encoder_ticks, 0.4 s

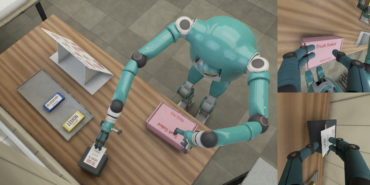R joints 100 42 -67 41 -116 23 -159, 887 -210 78, 87 17 -47, 46 10 88, 26, tips 0 -22 145, 12 21 147, -12 21 147. L joints 109 55 -52 68 -72 90 -49, 623 112 189, 0 -49 -87, 0 -87 49, 45, tips 0 32 145, 12 -31 146, -12 -31 147. Torso joints 377. Base. Camera 1057 200 1479, -35 -28 -89, -61 79 -1
3188,2528,1285,2510,726,2314,240,26,0,-22,145,12,21,147,-12,21,147,3286,2669,1452,2821,1224,3077,1494,45,0,32,145,12,-31,146,-12,-31,147,377,0,0,2048

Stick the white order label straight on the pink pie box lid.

3188,2528,1285,2511,724,2315,243,12,0,-15,145,12,13,147,-12,13,147,3286,2669,1452,2821,1224,3077,1494,46,0,32,145,12,-31,146,-12,-31,147,377,0,0,2048
